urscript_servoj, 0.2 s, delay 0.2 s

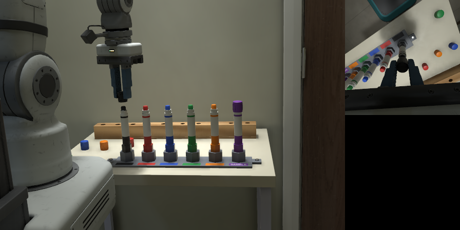R joints 13 4 134 0 42 -166, 394 -79 179, 0 0 -100, 46 89 0, 21. Torso joints 536. Base. Camera -590 -374 353, 96 17 -23, 16 -99 -5
servoj([0.2345, 0.0740, 2.3363, 0.0024, 0.7306, -2.9040])
rq_move(206)
set_torso([0.536])
set_base([0.000, 0.000, 0.0000])

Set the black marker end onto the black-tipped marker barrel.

servoj([0.2341, 0.1040, 2.3546, 0.0023, 0.6820, -2.9028])
rq_move(220)
set_base([0.000, 0.000, 0.0002])
